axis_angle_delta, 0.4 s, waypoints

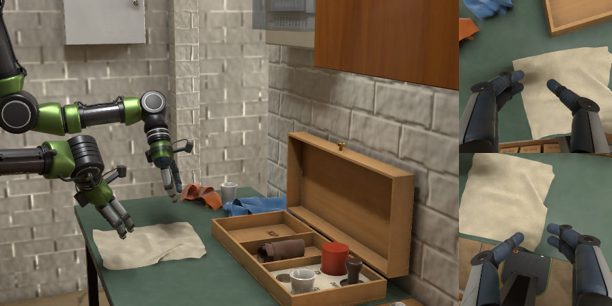R 345 -66 103, 47 14 -87, 27 -96 -1, 37, tips 0 -27 145, 12 26 146, -12 26 147. L 527 115 115, 27 3 -96, -33 -94 -12, 36, tips 0 27 146, 12 -26 147, -12 -26 147. Base. Camera 109 -1396 586, 35 91 -23, 93 -36 0

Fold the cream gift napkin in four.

right position: -1.1 7.4 0.4; rotation: -0.14 0.88 -0.46 29.4; gripper: 3.7; thumb: 0.0 -0.1 0.0; index: 0.0 0.0 0.0; middle: 0.0 0.0 0.0
left position: 2.2 -5.3 -0.1; rotation: -0.19 0.59 0.79 22.2; gripper: 3.6; thumb: 0.0 0.0 0.1; index: 0.0 0.0 0.0; middle: 0.0 0.0 0.0
base: 0.0 0.0 0.0
